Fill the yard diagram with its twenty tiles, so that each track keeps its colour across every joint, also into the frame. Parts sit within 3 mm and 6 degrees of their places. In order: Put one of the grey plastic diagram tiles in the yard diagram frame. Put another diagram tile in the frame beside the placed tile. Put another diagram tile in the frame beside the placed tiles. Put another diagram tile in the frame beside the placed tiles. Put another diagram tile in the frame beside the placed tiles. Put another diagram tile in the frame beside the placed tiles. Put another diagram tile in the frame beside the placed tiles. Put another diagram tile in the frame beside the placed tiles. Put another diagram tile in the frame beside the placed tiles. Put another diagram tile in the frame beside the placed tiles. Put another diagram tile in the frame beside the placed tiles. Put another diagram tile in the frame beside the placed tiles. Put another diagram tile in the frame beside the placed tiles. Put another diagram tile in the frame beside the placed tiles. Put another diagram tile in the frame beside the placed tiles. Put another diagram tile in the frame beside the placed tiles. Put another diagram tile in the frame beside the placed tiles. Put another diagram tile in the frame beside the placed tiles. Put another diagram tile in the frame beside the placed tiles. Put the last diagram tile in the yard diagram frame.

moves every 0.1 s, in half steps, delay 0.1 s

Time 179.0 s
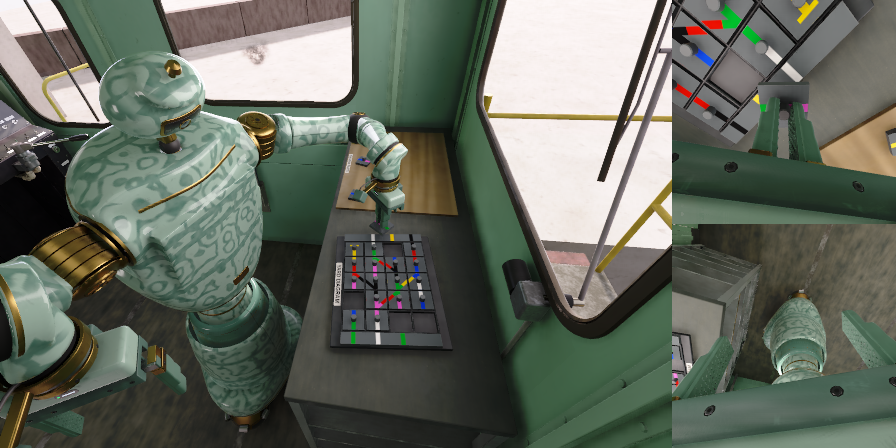C544 R430605278500600500407500463110e365577258 L524648398500600500458500591011e511611470

L507498386499534498500
L507500388497532499500
L507500388497532499500
L507500388497534499500e498516385
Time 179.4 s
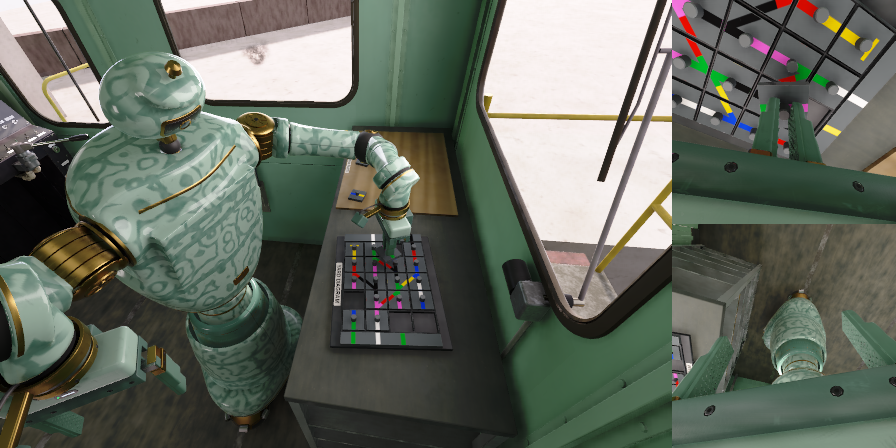C544 R430605278500600500407500463110e365577258 L525648377500600501479499598011e517613445

L507500388497534499500e489508387
L506502388497534499500e481498388
L508502389497534499500e472500388
L508512398497534499500
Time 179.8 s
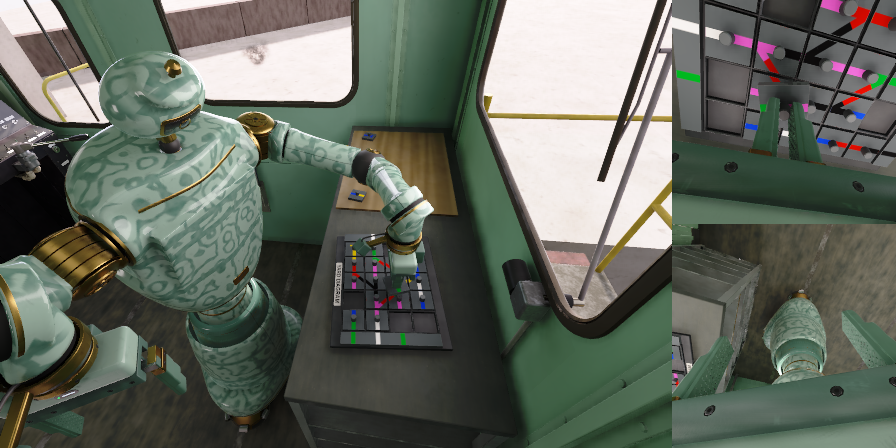C544 R430605278500600500407500463110e365577258 L527648349500600501507499600011e515614420

L506522414497532499500
L503528448497524499500
L502528479497514499500
L504518498499506498500
